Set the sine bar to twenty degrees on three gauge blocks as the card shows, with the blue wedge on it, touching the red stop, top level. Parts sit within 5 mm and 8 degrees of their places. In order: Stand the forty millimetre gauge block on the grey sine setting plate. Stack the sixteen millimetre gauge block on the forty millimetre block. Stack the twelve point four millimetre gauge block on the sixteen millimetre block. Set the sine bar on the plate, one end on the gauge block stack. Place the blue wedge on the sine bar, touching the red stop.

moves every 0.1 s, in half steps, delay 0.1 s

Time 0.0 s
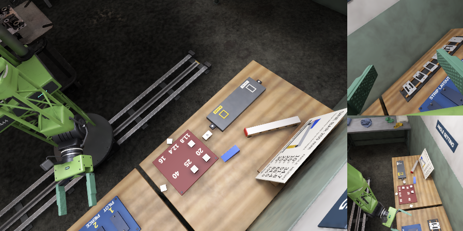C564 R409661253525511404406528479104e383539319

hold
B500503501
B500510504
B500520509
B500530513
B500539517
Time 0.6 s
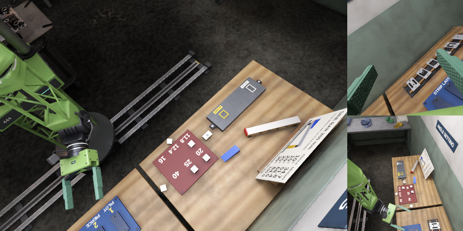C564 R416661259527511404407528477104e387539323

B501547520
B502554523
B503559526
B505563527
B506565528
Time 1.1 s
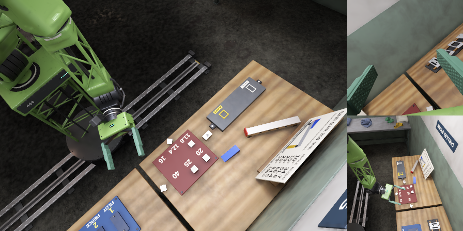C564 R450661295536511407409528469104e417539358

B507565528
B508564528
B509561527
B510556525
B510550522
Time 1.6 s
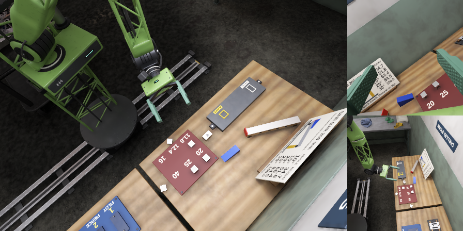C564 R486661336545511411413528460104e447539395

B509543519
B508535516
B507527512
B505517508
B502507504
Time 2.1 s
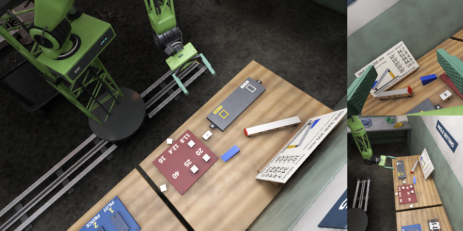C564 R504661356549511414415528455104e461539412

hold
hold
hold
hold
hold
R499504498503502497460
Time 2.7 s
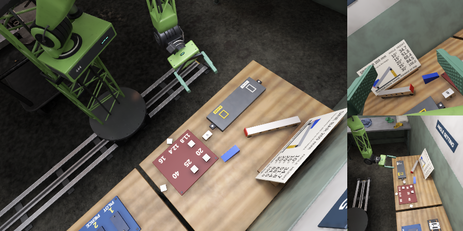C564 R505661357550511414415528455104e462539414

R501508496508506493460
R502512493514512485460
R501516489519516480460
R501522489520518477460
R500522487520520477472
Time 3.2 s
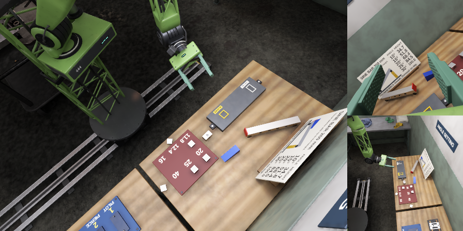C564 R505664356543516411416543467059e463540415

R501522489522522475500
R501522489522522475500
R499522490520522475500
R500522487517522474500
R500522487517522474500
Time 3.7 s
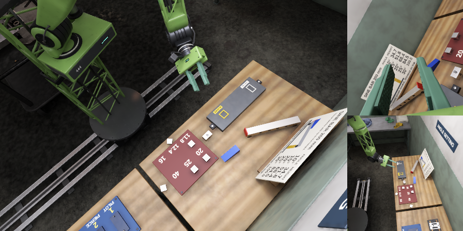C564 R505670353530525408425565493038e465542416

R501522489517524474500
R499520490517524474500
R502522491515524474500
R499522490515524474500
R502522491513524473500
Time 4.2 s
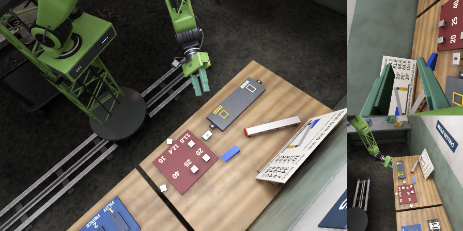C564 R505676350516533407444581519038e466544414

R499520490513524473500
R501520489513526473500
R499520490511526474500
R500522492511526474500
R500524492511526474500
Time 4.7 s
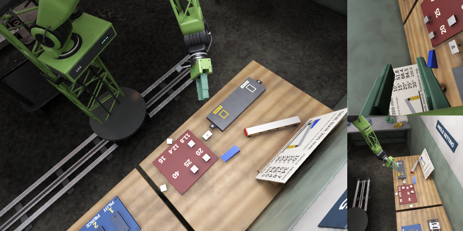C564 R505682347504541409472588538038e468546412

R499520490508526472500
R502520491506526473500
R502520491507528475500
R500520492507528475500
R502522491506528473500
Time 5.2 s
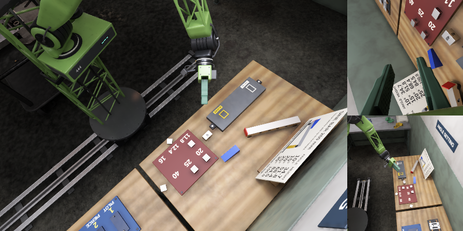C564 R505688345492548413506588548038e470549409

R502522493506528473500
R502522493505528475500
R500520492505528475500
R502522491505530474500
R500520492503530474500
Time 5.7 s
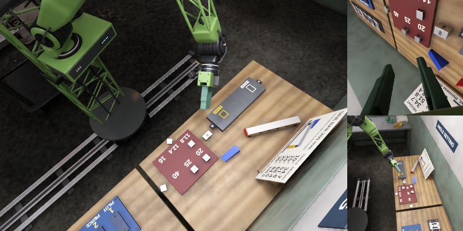C564 R506693343482556419539580546038e472553406

R502520493501530477500
R502520493501530477500
R502522493501530477500
R502522493501530477500
R502520493501530477500
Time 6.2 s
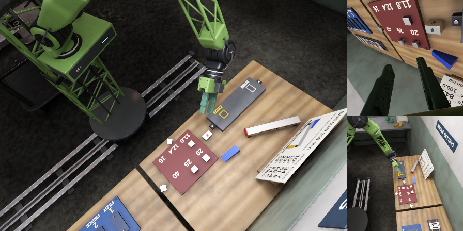C564 R506699341473562426567567532038e474557402

R502520491499530477500
R500520492499530477500
R502522493499532477500
R503522495499532477500
R502522493497532478500
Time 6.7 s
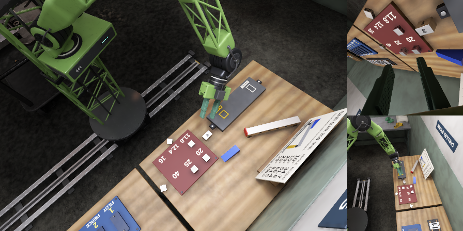C564 R506704339467567434584552512038e475560398

R502522493497532478500
R502520493498532480500
R502522493498532480500
R502522493496532480500
R502522493496532480500
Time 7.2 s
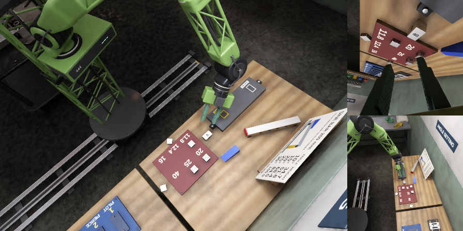C564 R507710337462573444593533481038e476564392

R502522493496534480500
R502524493496534480500
R502524493496534480500
R502524493497532482500
R502524493495534483500
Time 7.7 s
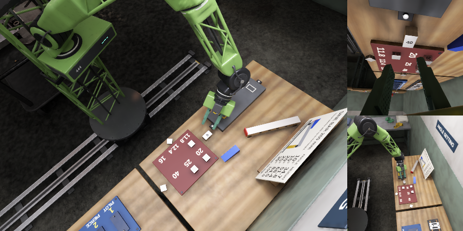C564 R508717335460579453586515451038e477569387

R502526493495534483500
R502526493495530485500
R500524492496526487500
R500522494497518490500
R499520496498510494500
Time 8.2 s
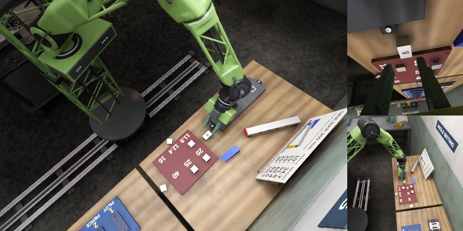C564 R508723333459582461570501429038e478573382

R499510498499504498500
hold
hold
R500500500
R500502500
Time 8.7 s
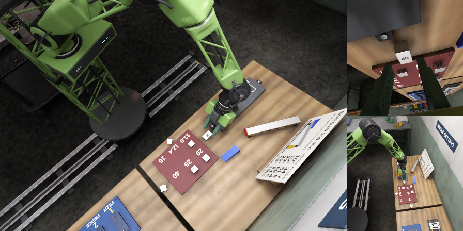C564 R508725333459583462568500427038e478574381

R497510497
R494520495500502500500
R491534492
R489540491
R491534492
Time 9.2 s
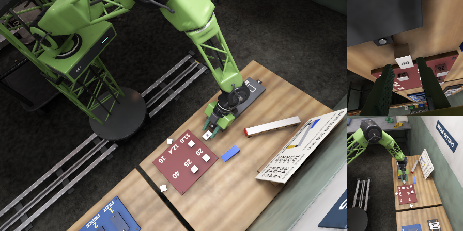C564 R507730332459583462568500427038e480579379

R494520495
R498508499
hold
hold
R501500502500500500474
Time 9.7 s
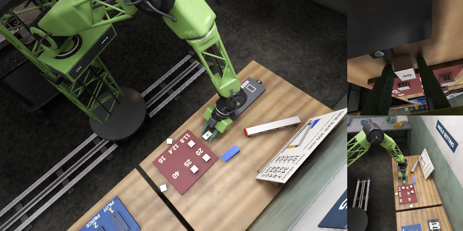C564 R505734331459583462568500427038e481581378

hold
R500500500
hold
hold
hold
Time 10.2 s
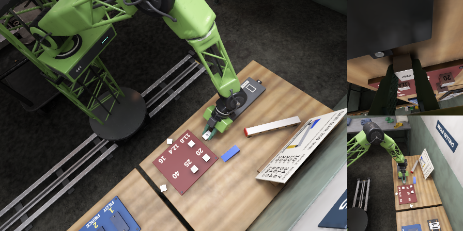C564 R505734331459583462568500427024e481581378

hold
hold
R502494499500496500500
R502486501501490502500
R503482503502480508500
R506482505503472511500
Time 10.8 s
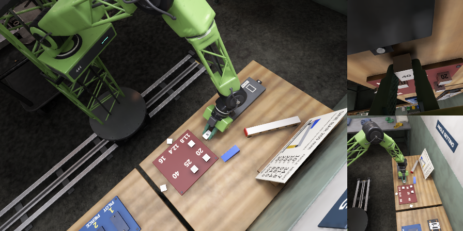C564 R506732331460582460573502432023e480579379

R506484505504466513500
R506484505504466513500
R506486505505466515500
R506490505505466515500
R506490505505464515500
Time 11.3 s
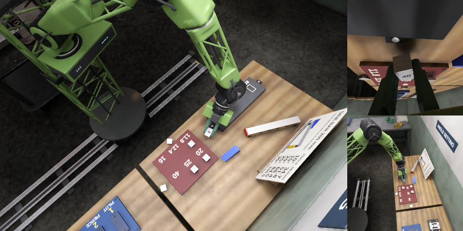C564 R507729332463579451590516458023e481576384

R507488504505464515500
R507488504505466517500
R506490505503466518500
R506490505503466518500
R506490506503466518500
